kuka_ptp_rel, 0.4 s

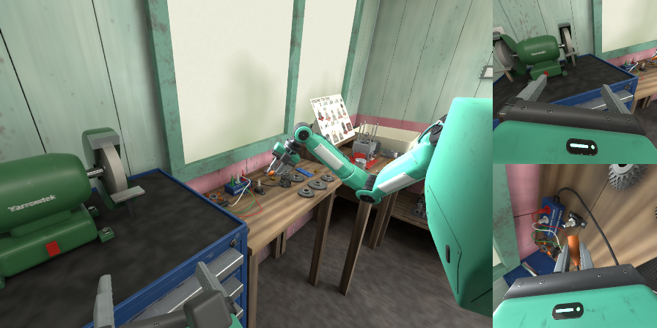R joints 23 33 -3 113 43 -98 -91, 606 -346 123, 48 17 -86, -80 -30 -51, 20. L joints 12 7 38 133 69 -84 129, 512 347 282, 86 -51 -7, -50 -79 -34, 110. Torso joints 603. Base. Camera 320 482 539, 41 -82 -40, -89 -45 1

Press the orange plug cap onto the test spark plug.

R: PTP_REL {A1 1.32, A2 -4.06, A3 4.85, A4 -2.93, A5 1.20, A6 -0.30, A7 10.34}
R: GRIP(0.0)
